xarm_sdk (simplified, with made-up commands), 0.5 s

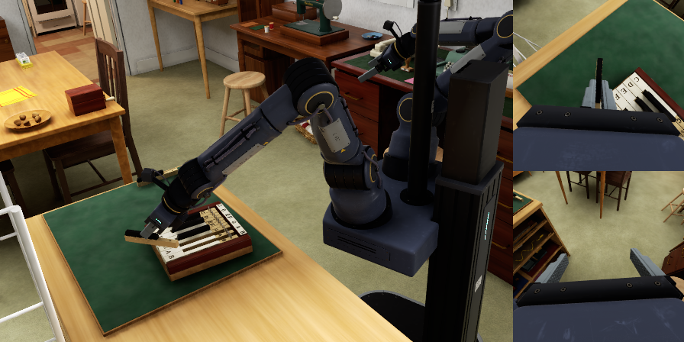R 297 -308 247, 80 14 -59, 23 -97 9, 110. L 375 606 122, 65 25 -72, 36 -93 0, 9. Base. Camera -545 1221 844, 59 -65 -48, -77 -63 -9
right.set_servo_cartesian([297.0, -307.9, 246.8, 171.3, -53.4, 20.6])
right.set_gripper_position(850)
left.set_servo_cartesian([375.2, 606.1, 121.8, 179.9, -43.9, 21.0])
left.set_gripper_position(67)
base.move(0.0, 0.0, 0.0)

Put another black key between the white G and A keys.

right.set_servo_cartesian([297.1, -308.1, 246.7, 171.4, -53.4, 20.6])
left.set_servo_cartesian([356.9, 568.2, 120.6, 179.8, -43.9, 34.8])
left.set_gripper_position(0)
base.move(-0.2, 0.0, 0.0)
